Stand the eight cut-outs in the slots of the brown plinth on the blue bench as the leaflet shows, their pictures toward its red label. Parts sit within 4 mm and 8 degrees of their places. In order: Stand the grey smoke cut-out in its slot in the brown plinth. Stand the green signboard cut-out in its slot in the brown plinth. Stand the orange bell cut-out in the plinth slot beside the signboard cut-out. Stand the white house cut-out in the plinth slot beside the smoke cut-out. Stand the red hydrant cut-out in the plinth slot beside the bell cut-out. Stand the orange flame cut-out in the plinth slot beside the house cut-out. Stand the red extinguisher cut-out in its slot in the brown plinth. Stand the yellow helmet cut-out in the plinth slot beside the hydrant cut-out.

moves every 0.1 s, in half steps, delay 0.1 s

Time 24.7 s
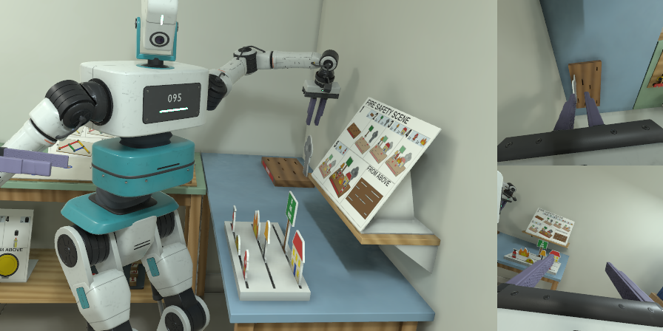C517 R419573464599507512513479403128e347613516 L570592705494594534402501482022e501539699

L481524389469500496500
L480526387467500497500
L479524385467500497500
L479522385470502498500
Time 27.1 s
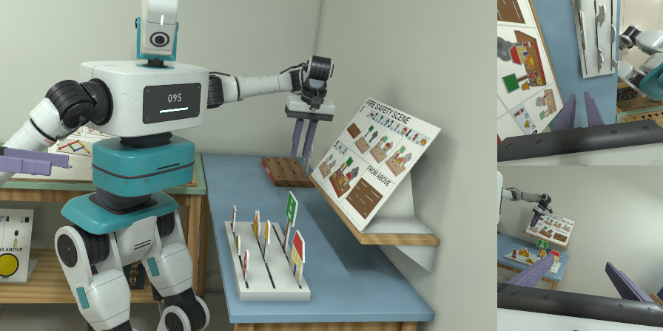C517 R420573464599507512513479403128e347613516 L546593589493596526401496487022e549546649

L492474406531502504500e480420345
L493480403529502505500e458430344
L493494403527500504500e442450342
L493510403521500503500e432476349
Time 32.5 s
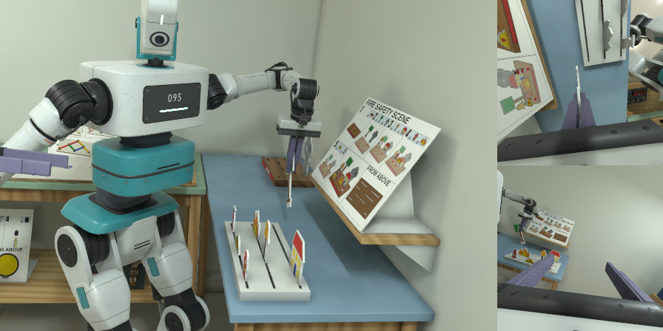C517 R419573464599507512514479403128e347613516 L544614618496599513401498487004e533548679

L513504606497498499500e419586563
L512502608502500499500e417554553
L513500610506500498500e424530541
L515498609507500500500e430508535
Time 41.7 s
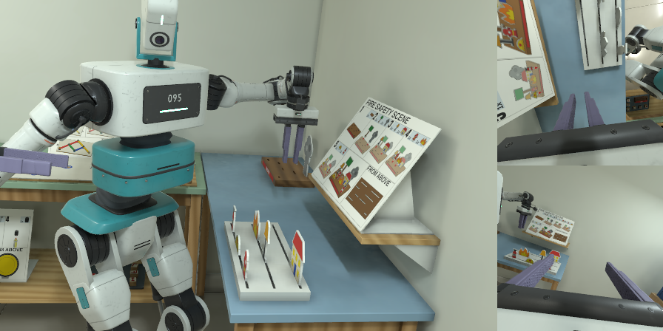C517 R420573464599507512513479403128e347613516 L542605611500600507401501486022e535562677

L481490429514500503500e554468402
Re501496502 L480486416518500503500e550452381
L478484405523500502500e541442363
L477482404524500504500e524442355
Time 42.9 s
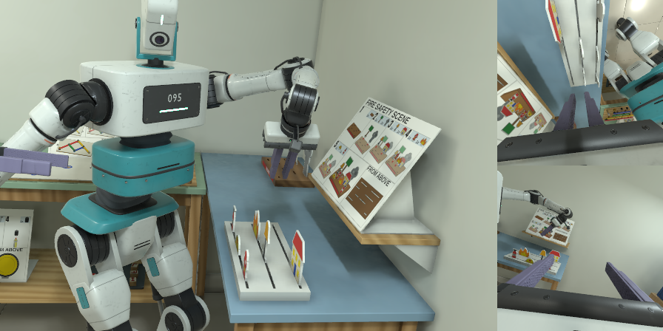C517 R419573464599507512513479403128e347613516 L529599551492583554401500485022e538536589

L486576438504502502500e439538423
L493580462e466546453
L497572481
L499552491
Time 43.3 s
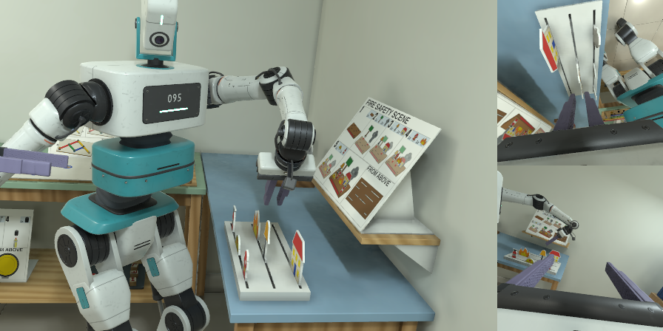C517 R419573464599507512513479403128e347613516 L526613537491580559401500485022e524543571

L498528497
L500512500
L500504500
hold
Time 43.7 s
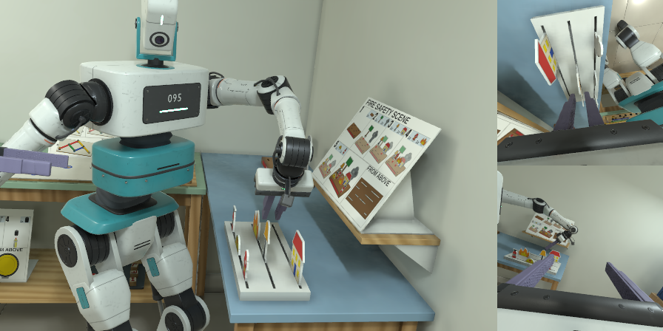C517 R419573464599507512513479403128e347613516 L526620536491581559401500486022e523547569

hold
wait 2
L499508503
L499516506
L498530508
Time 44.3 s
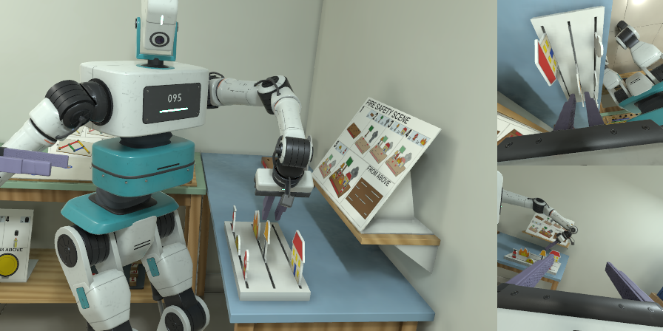C517 R419573464599507512513479403128e347613516 L526621536491581558401500486022e524547570

L499542510499500498500
L499548513
L499546513
L498534508
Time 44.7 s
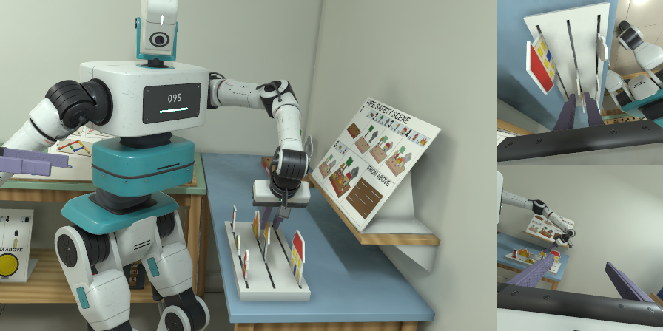C517 R419573464599507512513479403128e347613516 L525629539492581558401500486022e526551571

L499520506
L499508503
hold
hold
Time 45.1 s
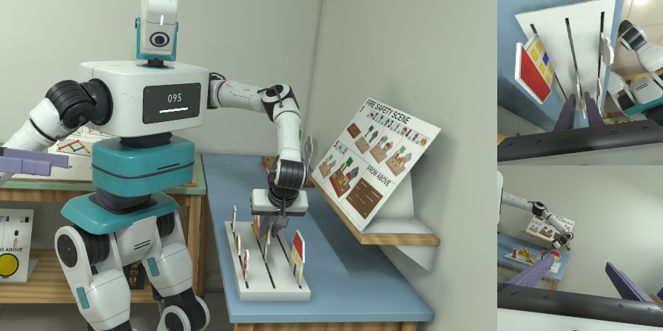C517 R419573464599507512513479403128e347613516 L525634540492581558401500486022e527553571

L500500500498500501478
hold
hold
hold
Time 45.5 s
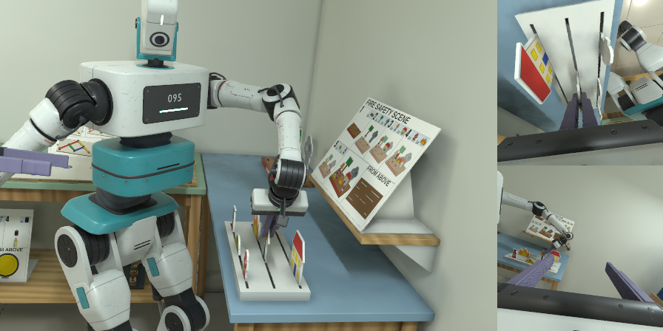C517 R419573464599507512513479403128e347613516 L525634540492581558401500486005e527553572

hold
hold
L499488498
L500476500
L500456504500500500500
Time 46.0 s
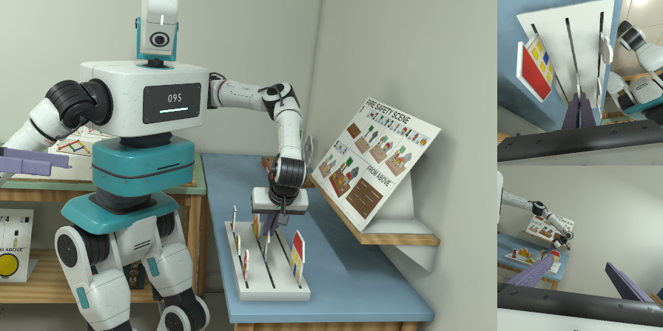C517 R419573464599507512513479403128e347613516 L525633540492581558401500486004e527552572

L502440515
L510438541497500499500
L515446569494500499500
L520464587492498498500e552438597
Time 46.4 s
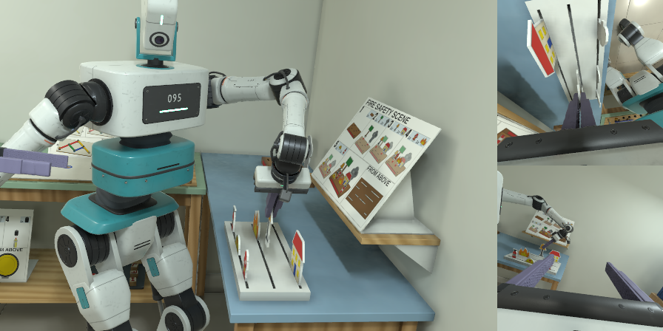C517 R419573464599507512513479403128e347613516 L526620547493583556401501487004e531543578

L523480596487498499500e549444611
L523490599486500500500
L523498599483500499500
L523504599480498498500
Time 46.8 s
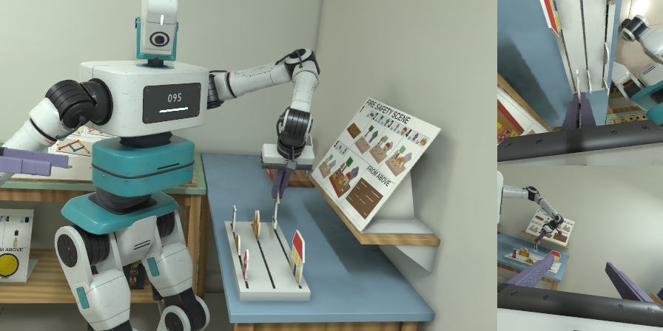C517 R419573464599507512513479403128e347613516 L531616568494588546401501486004e542530602

L523508599477498498500
L522510598477500498500
L522508598479500497500e495538657
L522508598482500497500e482558658
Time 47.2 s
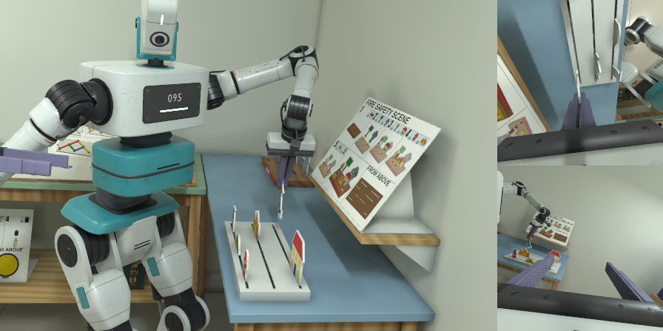C517 R419573464599507512513479403128e347613516 L536618589496595529401500486004e546529636

L520508599483500496500e465578657
L520506599486500497500
L519506601489500498500
L519504601490500499500
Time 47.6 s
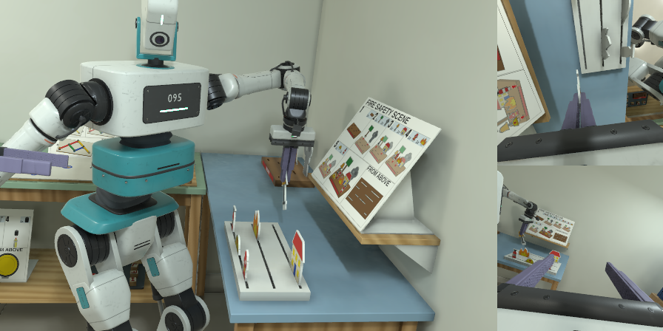C517 R419573464599507512514479403128e347613516 L540619611498599516401500486004e538546671

L518504602493500500500
L515502606499500498500
L514502607502500499500e408560556
L510500610e412524544
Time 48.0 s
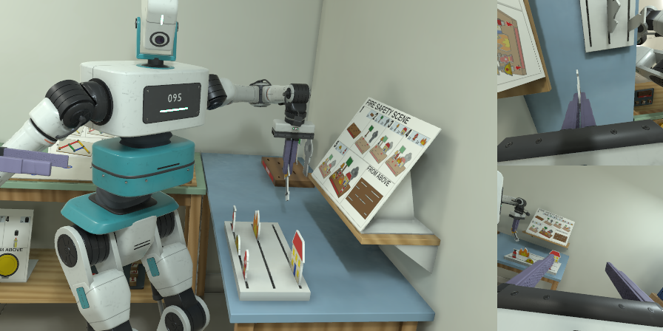C517 R419573464599507512513479403128e347613516 L544620633499600509401500486004e518567693

L510496612506500501500e418500538
L511492611508500502500e426486533
L510492610510500501500e433470526
L510492610511500502500e444462519
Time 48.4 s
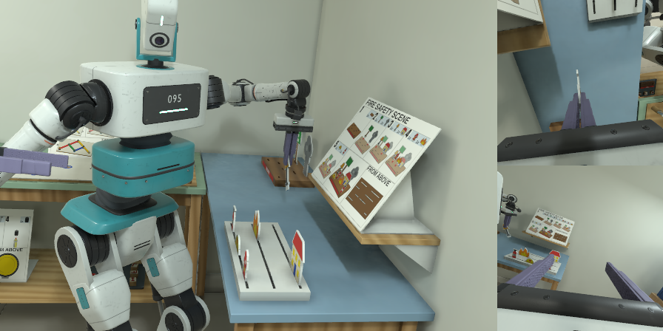C517 R419573464599507512513479403128e347613516 L546619657499599511401500485004e498570702

L510490610513500501500e452450514
L510488610513500501500e455442512
L509488611514500503500e463436505
L510490610515500502500e468430502
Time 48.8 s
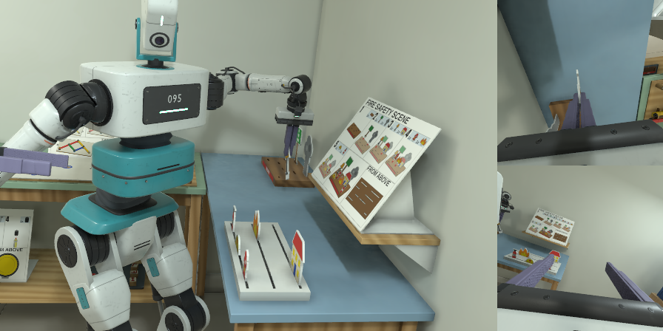C517 R419573464599507512513479403128e347613516 L548617681497598520401500485004e486560706

L509488608517500501500e476452499
L510486610517500501500e483474499
L510488610515500502500e490486499
L509488608515500502500e499490498
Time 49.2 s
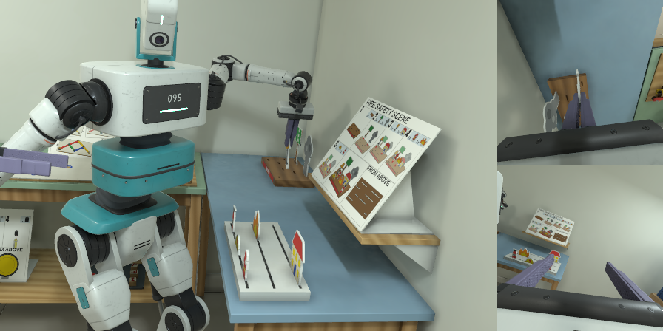C517 R419573464599507512513479403128e347613516 L550614706495595531401500485004e481549706

L509486608518500503500e503488498
L510488610520500502500e506492498
L510490610518500503500e511494498
L511492607517500501500e511496498
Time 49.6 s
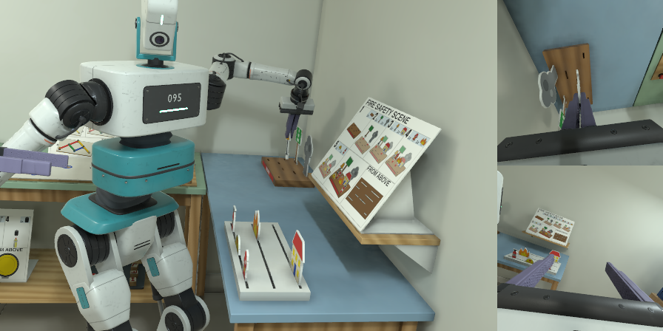C517 R419573464599507512513479403128e347613516 L552612730493590542401499485004e481547705

L511494607517500501500e518500498
L509498608515500502500e522502498
L511504607513502501500e527506497
L513512606513502501500e530510495
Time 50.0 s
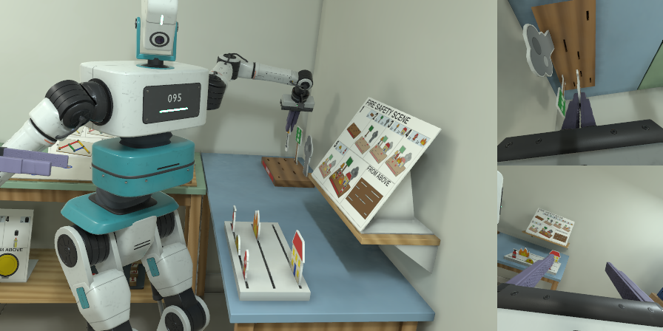C517 R419573464599507512513479403128e347613516 L553611754491585552401499485004e485546705

L511520600512500500500e537518495
L509532585
L510544567504500500500
L508550542
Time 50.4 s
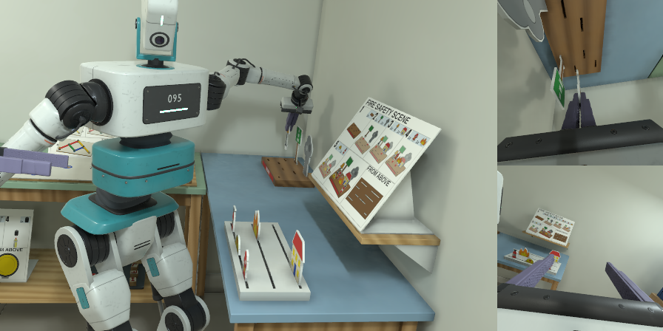C517 R419573464599507512513479403128e347613516 L555616775490582557401499484004e494550704

L507552519502502499500
L503542505
L502530499
L501516497
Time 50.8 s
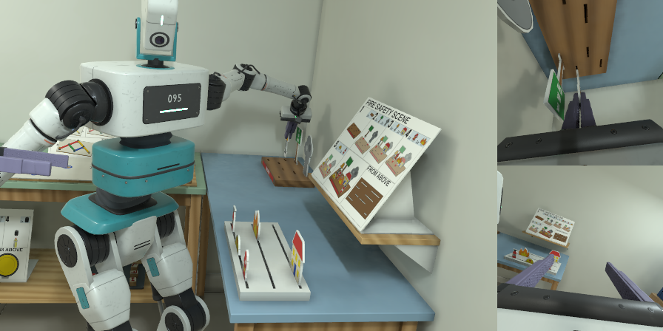C517 R419573464599507512513479403128e347613516 L556626779491581558401500485004e499554702

hold
hold
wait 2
L503502501
L503506501
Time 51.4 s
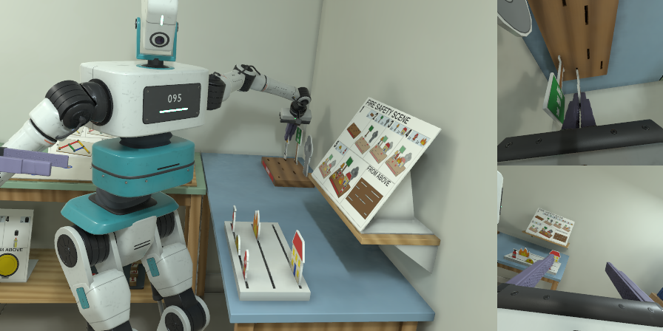C517 R419573464599507512513479403128e347613516 L556627779491581558401500485004e499554702

L503510501
L501510502
L500510500
L499512498
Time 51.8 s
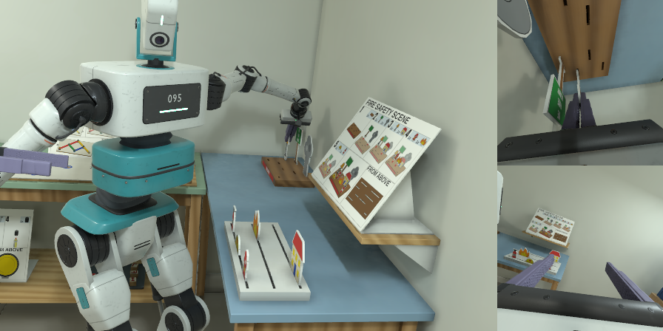C517 R419573464599507512513479403128e347613516 L556629779491581558401500485004e501555702

L500512500
L500510500
L500510500
L500512500
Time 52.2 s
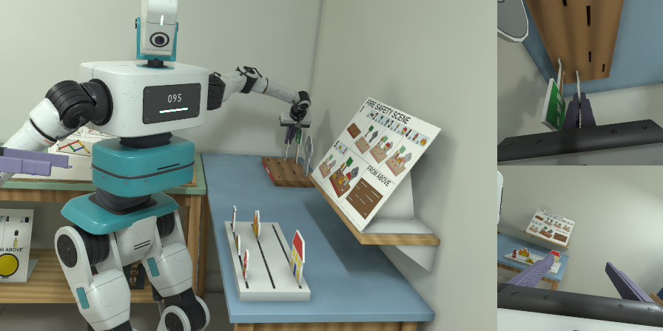C517 R419573464599507512513479403128e347613516 L556631779491581558401500485004e501556702

L500510500
L502506499
L502502499
hold
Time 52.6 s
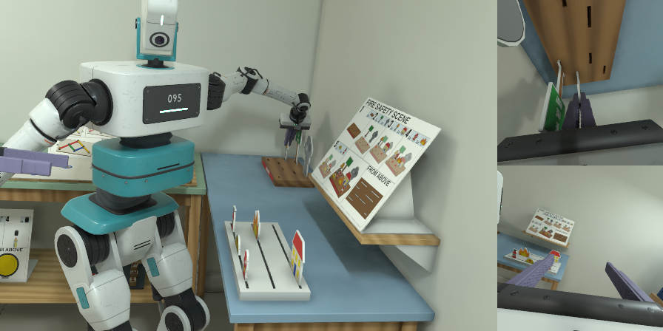C517 R419573464599507512513479403128e347613516 L556633779491581558401499485004e502557702

hold
L500500500500500500518
hold
hold
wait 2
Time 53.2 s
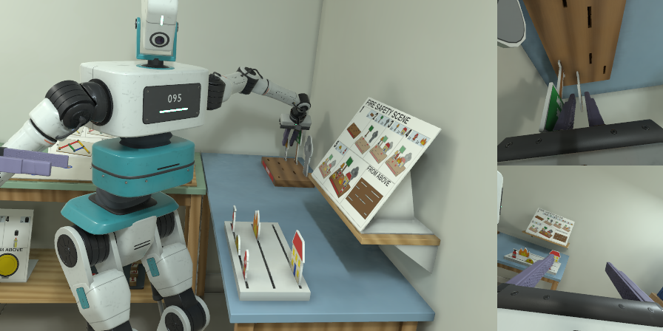C517 R419573464599507512513479403128e347613516 L556633779491581558401499485022e502557701

hold
L500496500e494504502
L500486500e489502502
L501468497
L499444491
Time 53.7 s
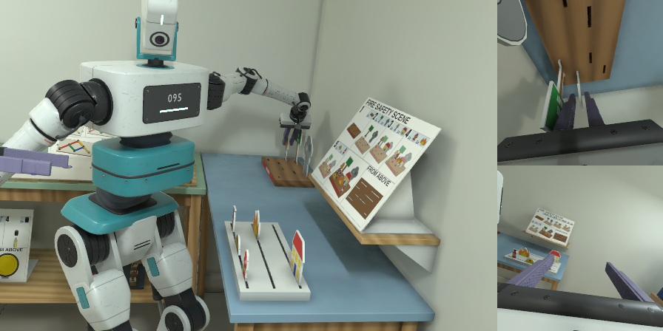C517 R419573464599507512513479403128e347613516 L556632779491581558401500485022e501557702

L496426479
L496416460
L497416443497500499500e459468507
L494430423e459476507
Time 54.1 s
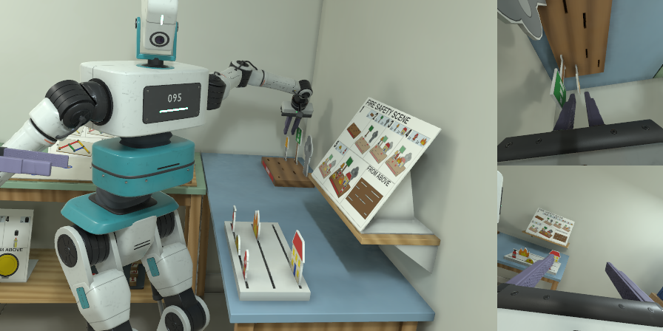C517 R419573464599507512513479403128e347613516 L556617774491581558401500485022e495550703

L490448409494498499500
L491466399493498500500
L489482393490500499500
L490494390488500500500e478498502
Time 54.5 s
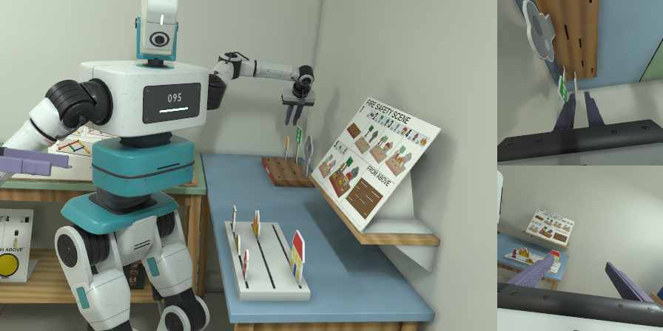C517 R419573464599507512513479403128e347613516 L555604755492583555401500485022e486545704

L489502389486498500500e489504502
L490510388486498500500e492510503
L487514387484500501500e494506502
L487518387483500499500e501488497
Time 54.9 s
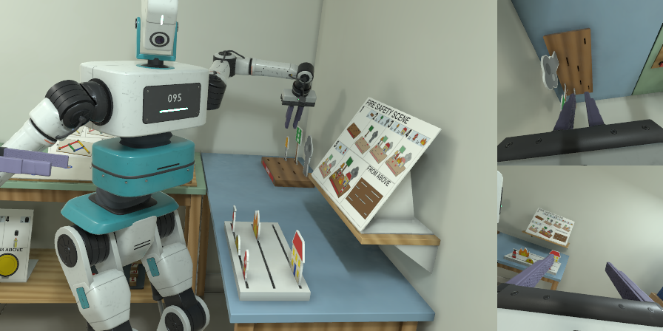C517 R419573464599507512513479403128e347613516 L552603731493588548401501485022e482545705

L487522387483498499500e505486497
L489522386483498499500
L489520386483500499500e514490496
L489520386483500499500e512488497
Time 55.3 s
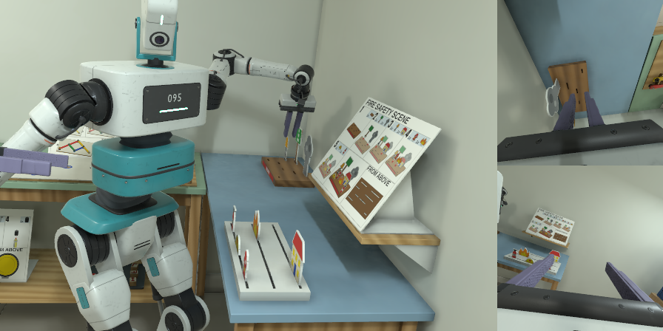C517 R419573464599507512513479403128e347613516 L550607706495592538401500485022e482543704

L489520386483500499500e521504499
L491518385483500499500e526512500
L491516385483500499500e534514497
L489514386483500499500e542518495
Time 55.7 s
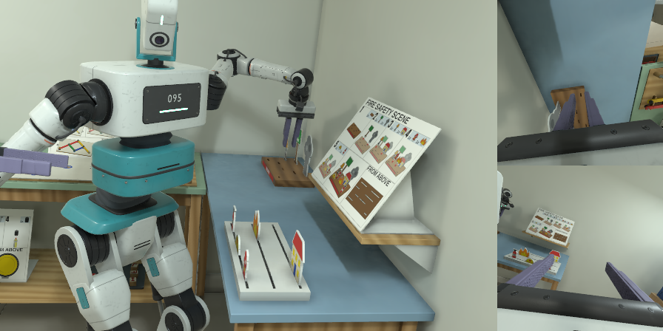C517 R419573464599507512513479403128e347613516 L548611682497596527401501486022e487543704

L490514388485500498500e548524493
L493512388486500500500e560518486
L492510387487500499500e565522483
L493506388488500500500
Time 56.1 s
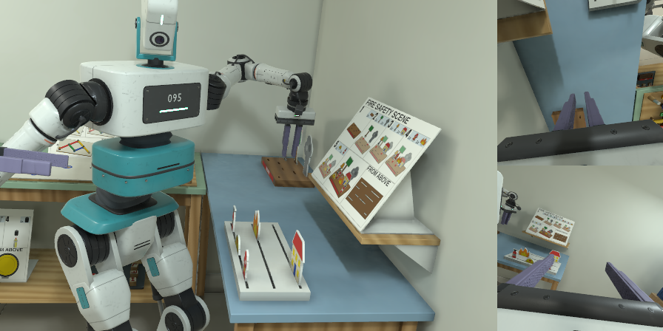C517 R419573464599507512513479403128e347613516 L546614657498598517401500486022e498547702

L494502390490500499500
L494500390490500499500
L496496389490500499500
L497494391493500500500
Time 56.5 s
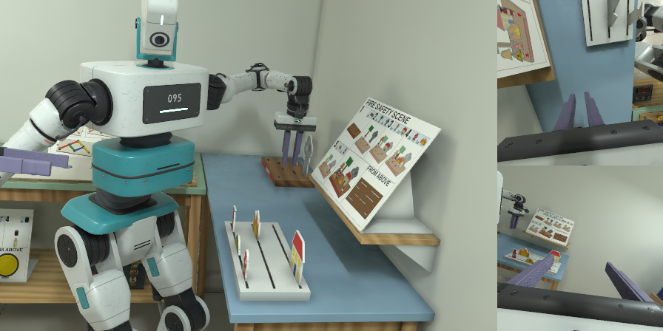C517 R419573464599507512513479403128e347613516 L545614632499599510401500486022e516553694

L498492392496500500500
L498488392e586534408
L499484394e577522394
L499484394e566510394
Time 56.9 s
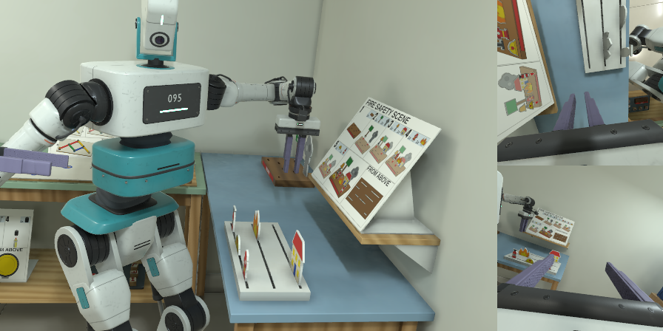C517 R420573464599507512513479403128e347613516 L544612608498600507401499486022e536562676

L499484394500500500500e555494392
L499482394503500501500e545470391
Re502500499 L500480396504500500500e533452391
L500480396504500500500e521442394
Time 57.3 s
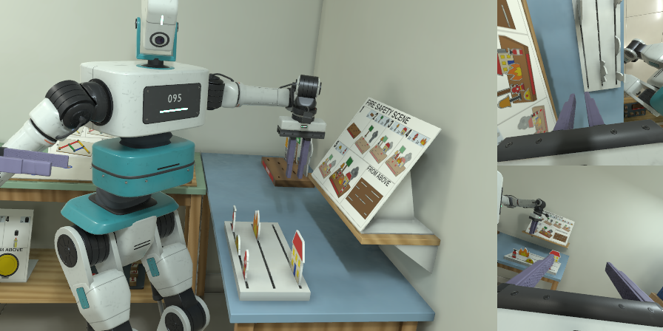C517 R419573464599507512513479403128e347612516 L544608584498600509401499485022e549560651

L498480397504502500500e509440395
L500478396504502500500e497436395
L501482397506500501500e488450392
L500488396506500501500e478458386
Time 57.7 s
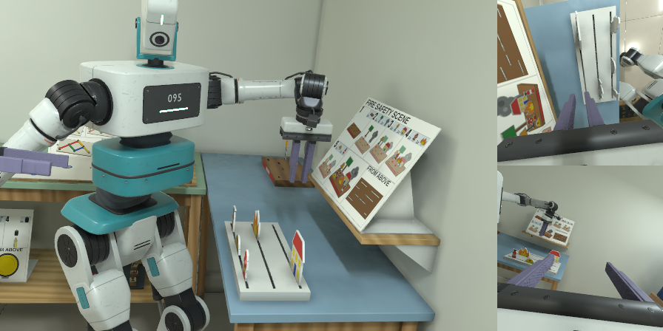C517 R419573464599507512513479403128e347613516 L544604561498599514401500486022e552547626

L502498395506500501500e470474389
L502508395503500501500e464494388
L499526398503502501500
L500548407
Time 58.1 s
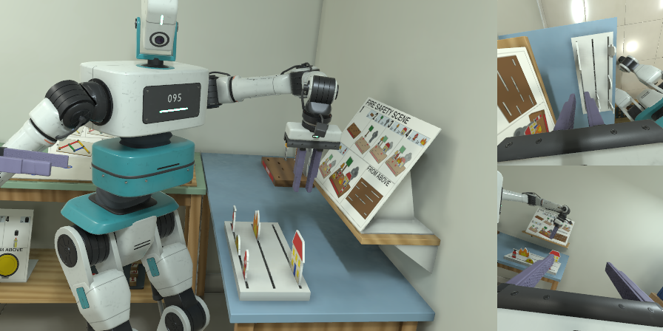C517 R419573464599507512513479403128e347613516 L544602538497598519401499485022e545541600

L501564423500500500500
L503572448
L503568472
L502550489
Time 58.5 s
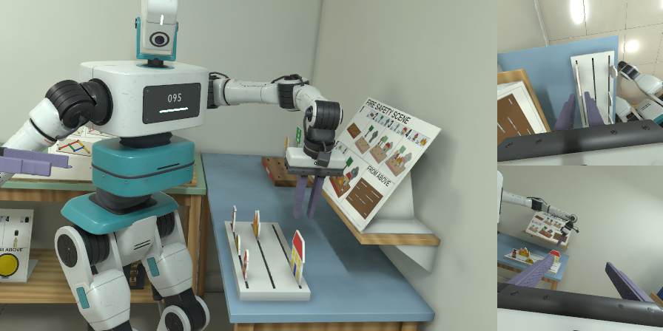C517 R419573464599507512513479403128e347613516 L544614522496598521401500485022e536548582

L501528497
hold
L500504500
hold
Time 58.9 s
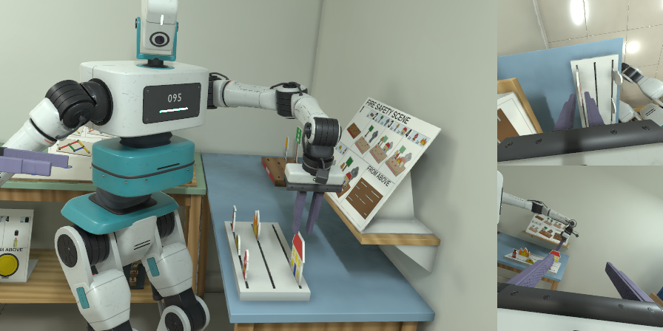C517 R419573464599507512513479403128e347613516 L544621520497598520401500485022e535552581

hold
hold
L500508500
L501520502
L499540503
